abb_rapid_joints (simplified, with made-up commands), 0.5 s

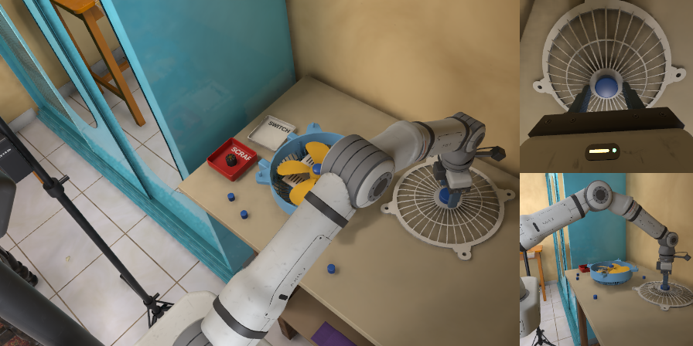R joints 6 58 66 0 55 39, 745 -72 47, 1 0 -100, -71 -71 0, 58. Torso joints 521. Camera 20 -334 1095, 36 51 -78, 68 -72 -16
MoveAbsJ [6.0,58.3,66.2,-0.1,55.0,39.1], v10, fine, tool0;
g_MoveTo 58.4;
Set_torso [520.8];

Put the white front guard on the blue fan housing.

MoveAbsJ [6.0,59.0,66.3,-0.1,54.2,39.1], v20, fine, tool0;
g_MoveTo 18.4;
